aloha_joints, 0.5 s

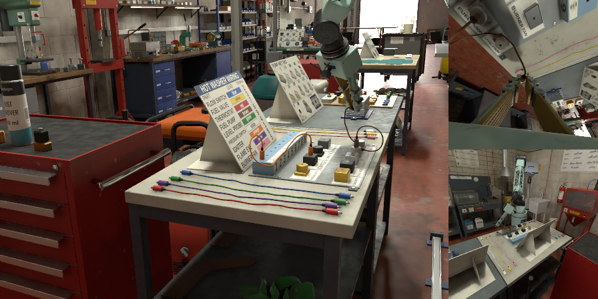R joints 43 28 113 -59 39 -49, 461 -645 1012, -20 -55 -81, 82 -55 17, 13. Torso joints 46. Base. Camera 231 980 1315, 40 -87 -28, -91 -41 -3
[0.743, 0.495, 1.971, -1.023, 0.689, -0.849, 0.08, 0.046, 0.000, 0.000, 0.000]

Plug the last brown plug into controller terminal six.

[0.780, 0.425, 1.892, -0.490, 0.653, -1.107, 0.00, 0.045, 0.000, 0.000, 0.000]
